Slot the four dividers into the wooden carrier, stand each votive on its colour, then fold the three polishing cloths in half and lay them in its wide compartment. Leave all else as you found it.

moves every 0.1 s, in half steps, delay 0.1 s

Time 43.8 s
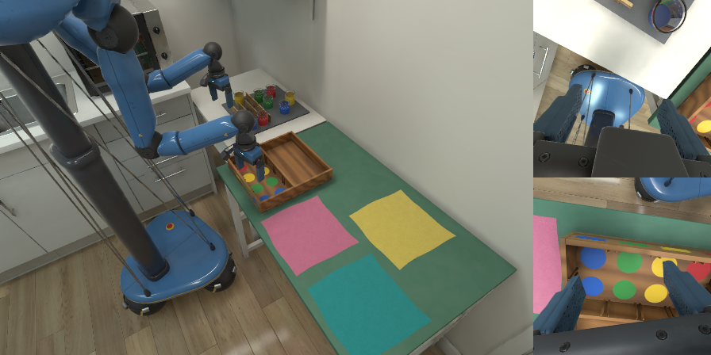C546 R470696449500600500425500567094e391651443 L435681549500600500575500433094e360641527

hold
R501500498 L499500502500502500500
R500498496500498500500 L500500504500504500500
R500498491500494500500 L501500507500510500500
R499498487500490500500 L503500512500518500500
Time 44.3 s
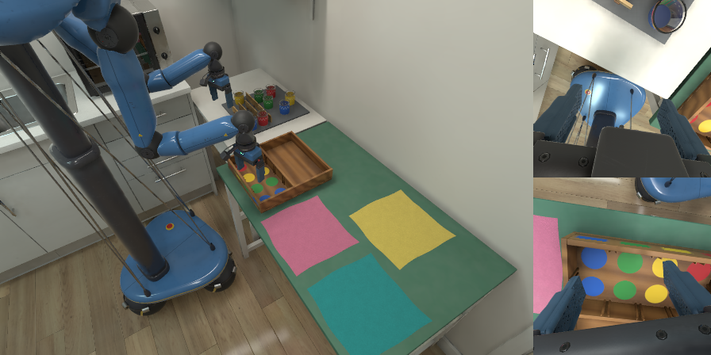C546 R470696448500600500425500566094e391651443 L435681549500600500573500432094e360641527

R500498480500488500500 L505502519500524500500
R498496475500484500500 L505502524500530500500
R498496469500480500500 L503502528500532500500
R500496465500478500500 L503502528500532500500
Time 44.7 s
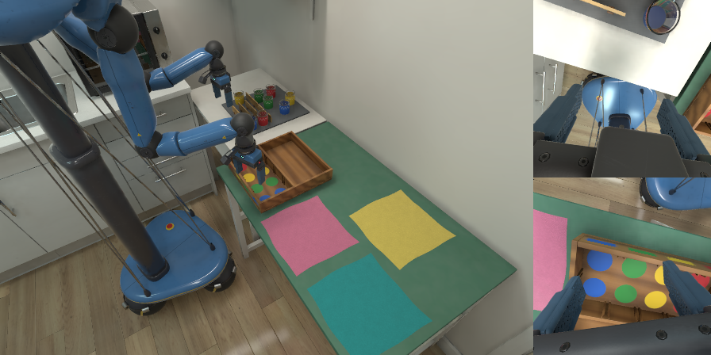C546 R470696444500600500419500559094e391651443 L436681553500600500560500420094e362640529

R498496464500478500500 L504500526500532500500
R499496462498478499500 L504500526500534500500
R499496462498476499500 L504502526501534498500
R499494462500476500500 L504502526501532498500
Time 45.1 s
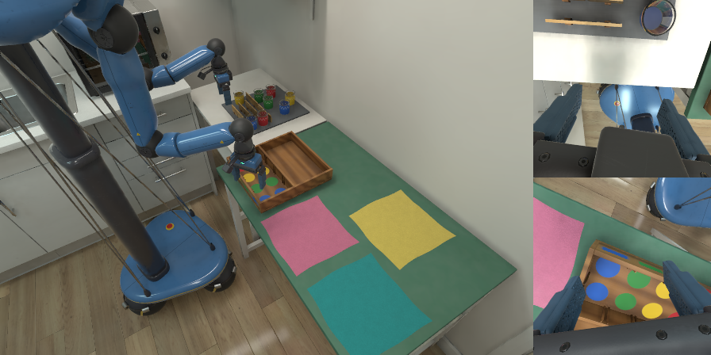C546 R470695435500600500409500542094e391651444 L437682560500600500535500406094e363638532

R499494462499476502500 L503502528500532500500
R499496462497478501500 L505502528500532500500
R499496462498478499500 L506502527500532500500
R501496463500476500500 L504502526500534500500
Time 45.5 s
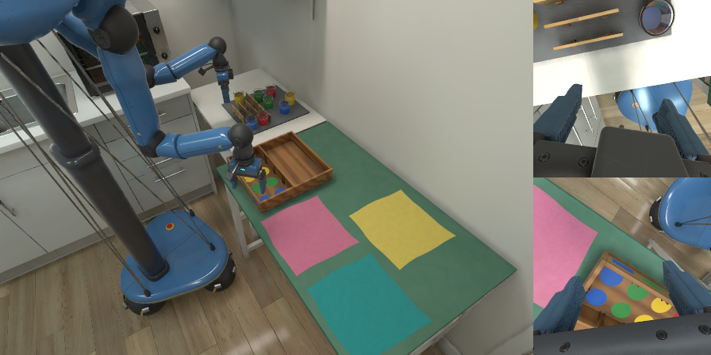C546 R469694427500600500403500525094e393651445 L438683566500600500511500401094e365637535

R501494463500476500500 L504500526500534500500
R499494462500476500500 L504500526500532500500
R499496462500476500500 L504502526501532498500
R499496462498478499500 L504502526503532499500
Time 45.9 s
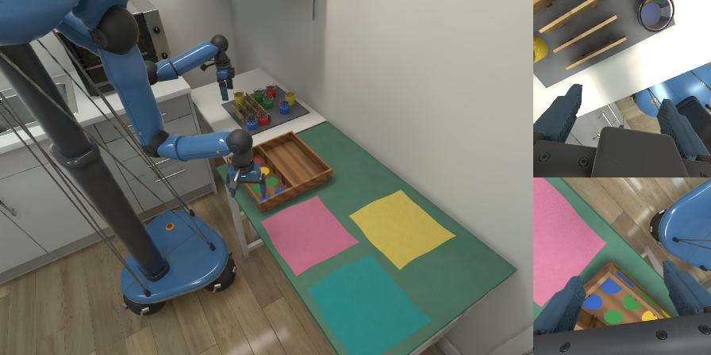C546 R470693418500600501400500506094e396651445 L439683572500600499485499401094e367635538

R499494462498478499500 L505500528502532501500
R499494462500476500500 L503502528500534500500
R499496462499476502500 L504502526500534500500
R499496462497478501500 L506502527500532500500
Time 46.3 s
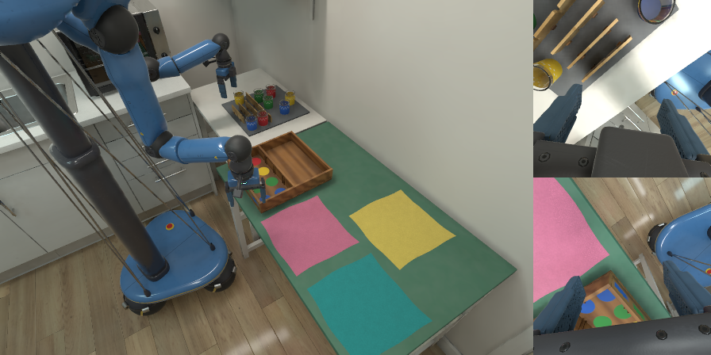C546 R469692410500600501401500488094e399652444 L440684578500600500460500408094e369632541

R499496462500478500500 L503502528500532500500
R499496462500476500500 L503502528500532500500
R499494462500476500500 L504500526501532498500
R498494464500478500500 L504500526501532498500
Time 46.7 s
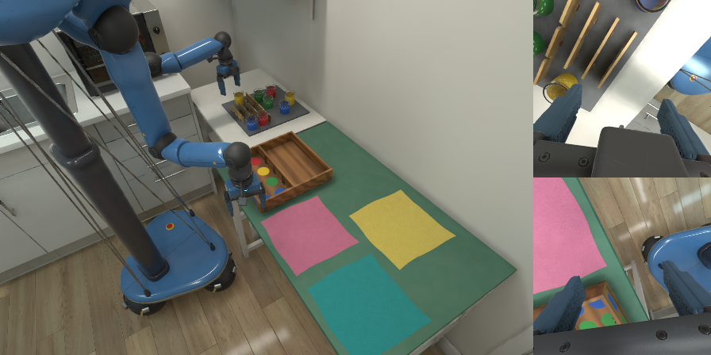C546 R469691402500600500405500470094e402651442 L441684584500600500438500421094e371629544

R499496467498478499500 L504502526500532500500
R500496470498480499500 L504502526500532500500
R499496473500484500500 L505502524500530500500
R499496478500488500500 L504500521500526500500
